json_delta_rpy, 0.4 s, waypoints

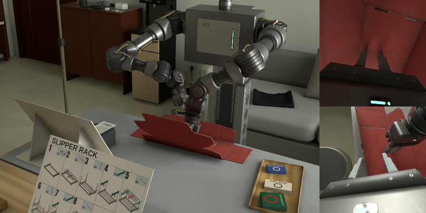R 367 -35 845, 36 55 -76, 90 0 44, 54. L 479 -3 777, 0 -24 -97, -100 0 0, 30. Base. Camera 2063 700 1684, -82 -43 -39, -47 88 1

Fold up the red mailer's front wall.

{"right": {"position": {"x": 35.0, "y": -2.9, "z": -15.9}, "rotation": {"roll": 3.8, "pitch": -4.3, "yaw": 1.3}, "grip": 0.26}, "left": {"position": {"x": -1.4, "y": 0.3, "z": -11.1}, "rotation": {"roll": -0.1, "pitch": 0.3, "yaw": -0.1}}}
